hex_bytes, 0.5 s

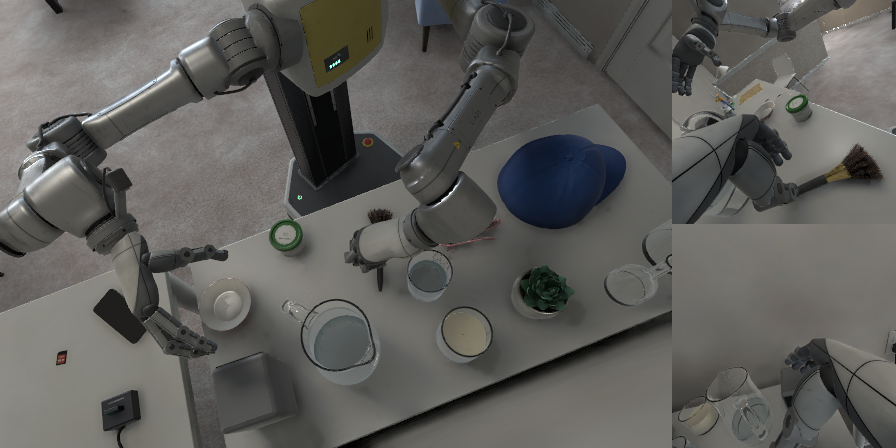R -239 526 141, 75 66 -3, -5 0 -100, 104, tips 8 -16 129, 25 118 132, 6 119 132, -11 119 128. L -11 700 262, -6 100 4, 99 5 12, 33, tips 15 -26 134, 25 -75 136, 7 -76 135, -11 -43 71. Camera 773, -11 90 42, 99 13 0

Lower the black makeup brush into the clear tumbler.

8008008008008008000008008008008008008008008008008008008007E482184873D77A9A2AE2800800800800800800800800800800800800
